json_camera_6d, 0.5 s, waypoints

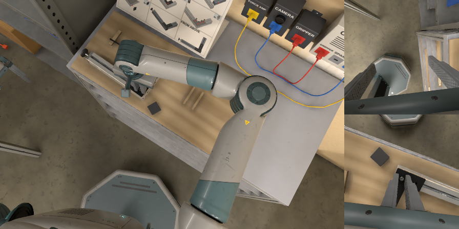R -112 -93 998, -1 24 97, -93 -35 8, 16. L -489 -54 859, -1 24 97, 56 -80 21, 128. Base. Camera 1867, 1 -24 -97
{"right": {"position": [-0.112, -0.093, 0.998], "rotation": [-0.361, 0.905, -0.226, -0.932, -0.352, 0.082], "gripper": 0.016}, "left": {"position": [-0.489, -0.054, 0.859], "rotation": [-0.830, -0.543, 0.125, 0.557, -0.804, 0.206], "gripper": 0.128}, "base": [0.000, 0.000, 0.000]}

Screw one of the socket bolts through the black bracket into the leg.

{"right": {"position": [-0.112, -0.092, 0.999], "rotation": [0.781, 0.608, -0.142, -0.624, 0.757, -0.194], "gripper": 0.016}, "left": {"position": [-0.489, -0.054, 0.859], "rotation": [-0.830, -0.543, 0.124, 0.557, -0.804, 0.207], "gripper": 0.128}, "base": [0.000, 0.000, 0.000]}
